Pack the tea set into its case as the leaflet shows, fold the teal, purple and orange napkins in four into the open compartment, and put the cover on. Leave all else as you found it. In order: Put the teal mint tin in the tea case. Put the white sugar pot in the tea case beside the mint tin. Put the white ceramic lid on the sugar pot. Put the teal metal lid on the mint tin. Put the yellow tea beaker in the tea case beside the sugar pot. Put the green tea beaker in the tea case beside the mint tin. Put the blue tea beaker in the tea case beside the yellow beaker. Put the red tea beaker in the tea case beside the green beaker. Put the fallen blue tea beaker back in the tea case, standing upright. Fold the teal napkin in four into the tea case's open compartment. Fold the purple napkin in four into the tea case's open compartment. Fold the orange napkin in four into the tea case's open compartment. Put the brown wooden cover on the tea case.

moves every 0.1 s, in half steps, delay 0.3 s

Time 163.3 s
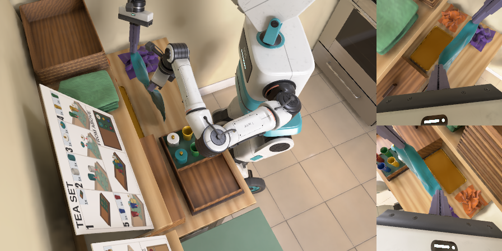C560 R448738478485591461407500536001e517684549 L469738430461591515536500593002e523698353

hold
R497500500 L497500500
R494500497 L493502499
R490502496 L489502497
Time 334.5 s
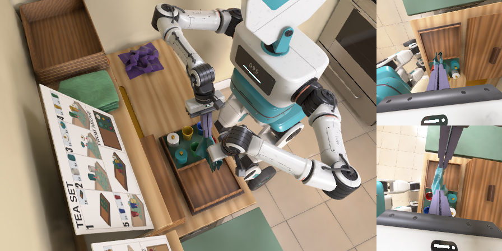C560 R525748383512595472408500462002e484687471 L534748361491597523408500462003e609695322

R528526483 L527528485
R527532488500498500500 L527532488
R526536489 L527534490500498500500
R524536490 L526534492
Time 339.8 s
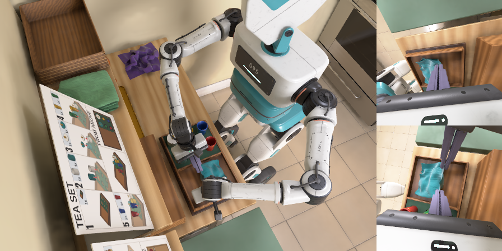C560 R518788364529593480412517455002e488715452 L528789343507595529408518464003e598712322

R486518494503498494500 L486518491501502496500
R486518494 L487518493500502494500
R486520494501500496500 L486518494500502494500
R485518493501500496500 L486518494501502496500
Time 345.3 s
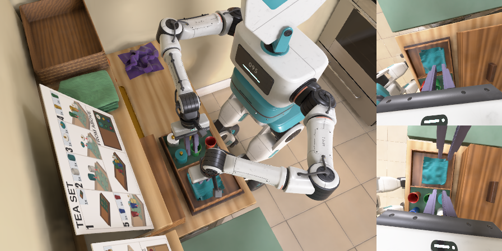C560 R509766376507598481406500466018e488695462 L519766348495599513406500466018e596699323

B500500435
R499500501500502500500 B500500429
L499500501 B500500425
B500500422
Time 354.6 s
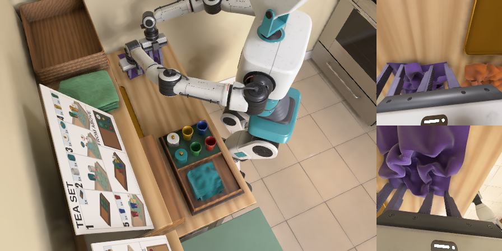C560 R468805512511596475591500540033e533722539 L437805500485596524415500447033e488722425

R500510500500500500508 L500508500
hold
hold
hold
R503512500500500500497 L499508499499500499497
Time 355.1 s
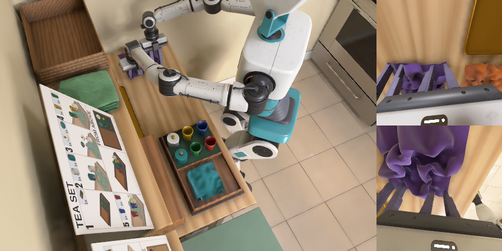C560 R468805512511596475592500540029e533722539 L437805500485596524415500447030e488722425

hold
R503510500
L500510500500500500500
hold
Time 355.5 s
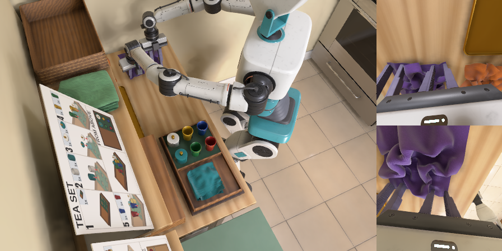C560 R468805512510596475592501540030e533722539 L437805500485596523415500447027e488722425

R500512500
L499508499
hold
R500510500
L500510500
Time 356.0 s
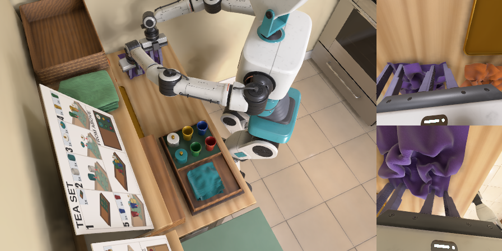C560 R468805512511596475592500540028e533722540 L437805500485596524415500447027e488722425

hold
hold
hold
R500512500
hold
hold
R500510500
hold
hold
R500512500
hold
R500510500
hold
hold
R500512500
hold
hold
R500510500
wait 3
R500512500
hold
hold
R500510500
hold
hold
R500512500
hold
R500510500
hold
hold
R500512500
hold
hold
R500510500
hold
hold
R500512500
hold
R500510500499500499496 L499508499500500500497
hold
L499510499
R500512500
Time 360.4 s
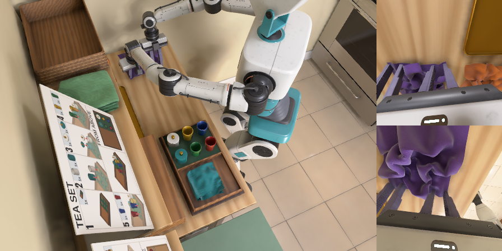C560 R468805512511596475592500540028e533722539 L437805500485596524415500447027e488722425

hold
hold
hold
hold
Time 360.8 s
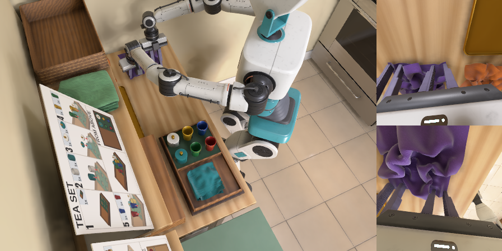C560 R468805512511596475592500540024e533722539 L437805500485596524415500447027e488722425

R501510499500500500496 L500510500499500499496
hold
hold
R500512500
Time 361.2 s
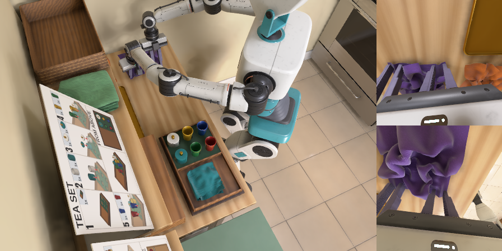C560 R468805512511596475592500540020e533722539 L436805500485596524415500447021e488722425

R501512499500498500497 L500508500500500500496
hold
R503512500500500500497 L499510499
hold
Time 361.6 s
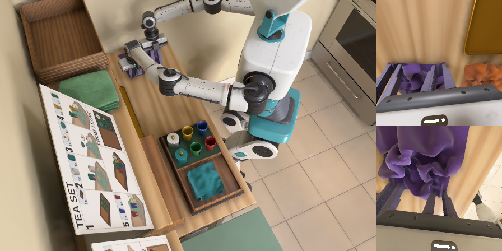C560 R468805512511596475592500540020e533722539 L436805500485596523415500447021e489722425

R500510500
hold
R501512499499500499497 L500510497500500500497
R501512499499500499509
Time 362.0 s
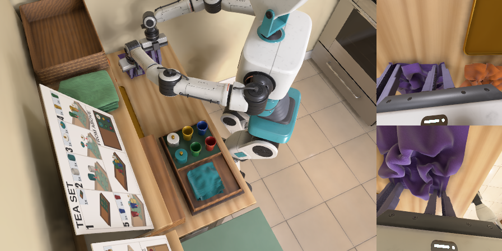C560 R469805512510596475591501540015e533722540 L436805500485596524415500447017e488722425

L499510499499500499500
hold
R501512499500500500497 L499510499499500499496
R503512500
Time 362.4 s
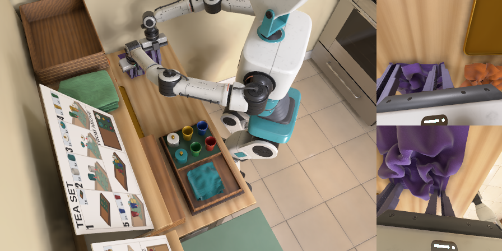C560 R469805512511596475592500540012e533722539 L436805500485596524415500447014e488722425

hold
hold
R503512500500500497506
hold
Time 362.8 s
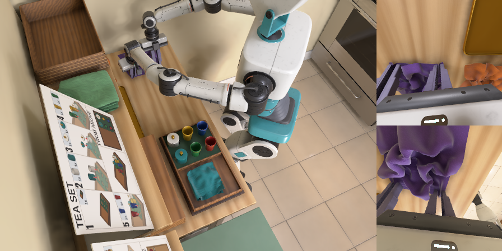C560 R468805512510596475592501540014e533722540 L436805500485596524415500447010e489722425

R501512499500500500497 L500512500500500500497
hold
hold
R500512500499500499506 L499512499499500499507
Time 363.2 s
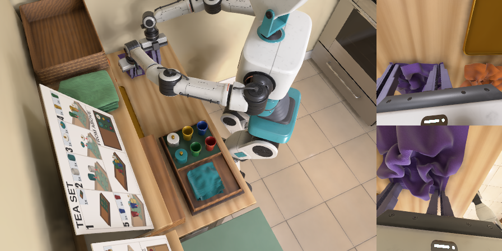C560 R469805512511596475592500540009e533722539 L436805500485596524415500447010e489722425

L499510499
hold
hold
hold
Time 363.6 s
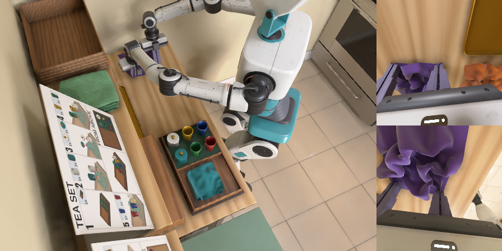C560 R469805512511596475592500540003e533722540 L436805500485596524415500447004e489722425

R503512500501500499497 L501510499500500500497
hold
hold
R503510500500500500505 L500510500499500499505
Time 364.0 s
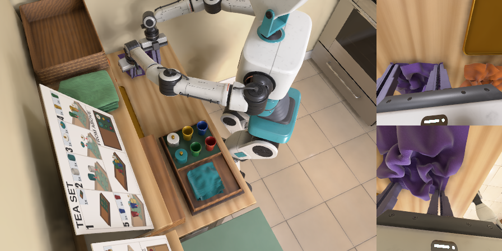C560 R468805512511596475592500540007e533722540 L436805500485596524415500447007e489722426

R503510500499500499495 L500510500499500499495
hold
hold
R503512500
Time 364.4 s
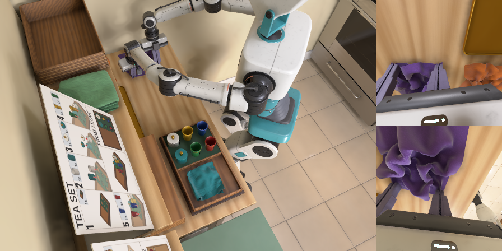C560 R469805512510596475592501540002e533722540 L436805500485596524415500447002e489722425

hold
L499508499
hold
hold
L500510500
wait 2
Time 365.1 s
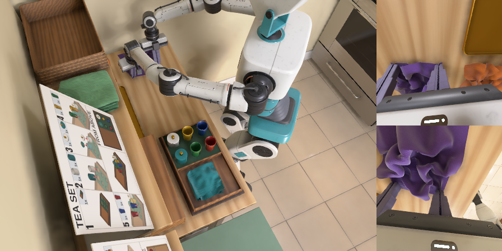C560 R469805512511596475592500540002e533722540 L436805500485596523415500447002e489722426

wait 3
R503508500 L500506497
R504506501501498499500 L500504497
R507498501 L500496497
R510490502503498500500 L500488497
R508480503 L500480500
R510474504501498501500 L501474499499502499500
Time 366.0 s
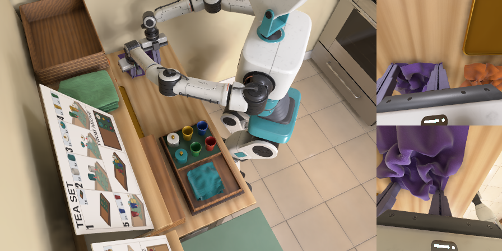C560 R469805512511596475591500541002e533722540 L436805500485596523415500447002e488722425

R511472503503496500500 L500470497
R511468506503494500500 L501468496499500499500
R513466504504494501500 L507466493497498497500
R514462506504492501500 L510462490494498497500
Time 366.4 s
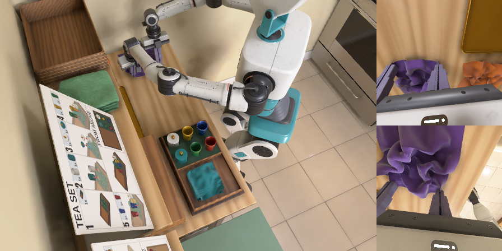C560 R471801513511597477591500542002e535718545 L436800500486596523415500448002e488719424

R514458506506490503500 L513460487493494496500
R514456509506488503500e510462516 L517456483492492494500
R514454509507486504500e511458514 L520454483493492493500
R514454509507486504500e513458513 L521452482493492493500
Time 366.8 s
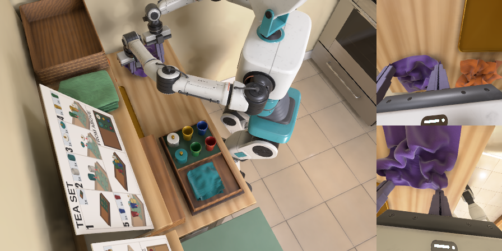C560 R474793514511598481588500547002e536712549 L438792498487597520415500447002e487715423

R513452507507486504500e511464511 L520454480492492494500
R511452509506486503500e511468509 L521454482492492494500
R511454509506484503500 L524454482492488494500
R513456507506482503500 L527456482494486494500
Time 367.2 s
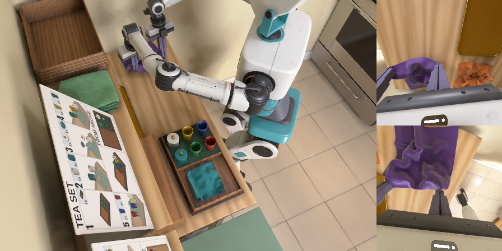C560 R477782516509599487583500556002e539703553 L442782494491599514419501441002e487708421

R513458507504480501500 L528458480496484496500
R511460506501480501500 L530460482496480496500
R508460506501478501500 L531460483496478496500
R508460506501476501500 L534460483496478496500
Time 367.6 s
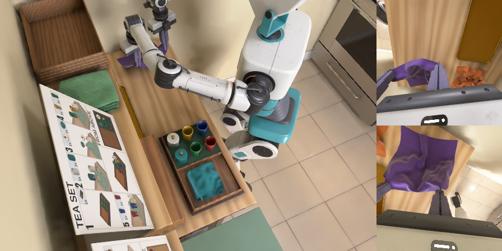C560 R479772518507599492575500566002e542697555 L447772490493599508425500434002e487701419

R510462507501476501500 L536460482499478496500
R508462509501478501500 L536462482499476496500
R508460506501478501500 L534462483496476496500
R510462504501476501500e508476500 L534462483496478496500
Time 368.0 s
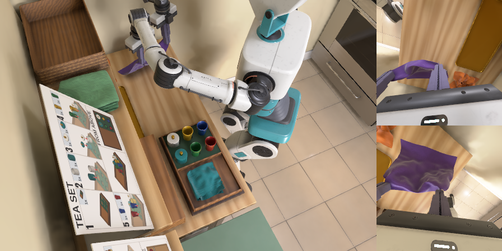C560 R482764519507600494563500578002e544693556 L455763486494600505436500423002e488695415

R508462506501476501500 L537462483497478497500
R508464503501478501500 L537464483499476496500
R508464500501478501500 L538466485499476496500
R507466499501478501500 L540464486499478499500
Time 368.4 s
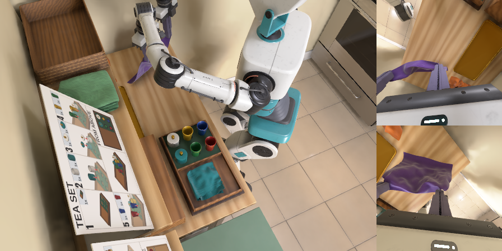C560 R483755521506600497549500587002e546688557 L462755483496600502451500413002e489689411

R509466497501478504500 L541464488499478499500
R509466497501478504500 L541466488499478496500
R509466497500476503500 L541468488499478496500e513472485
R509468497500476503500 L541468488500478497500
